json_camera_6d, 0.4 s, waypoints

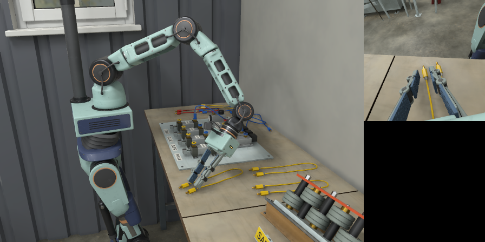R 50 197 1128, -58 81 -12, -54 -27 80, 28. Base. Camera 1454, -3 -94 -33
{"arm": {"position": [0.050, 0.197, 1.128], "rotation": [-0.614, -0.524, -0.591, -0.539, -0.268, 0.798], "gripper": 0.028}, "base": [0.000, 0.000, 0.000]}

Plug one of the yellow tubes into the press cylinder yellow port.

{"arm": {"position": [0.041, 0.217, 1.128], "rotation": [-0.615, -0.523, -0.590, -0.541, -0.266, 0.798], "gripper": 0.028}, "base": [0.000, 0.000, 0.000]}
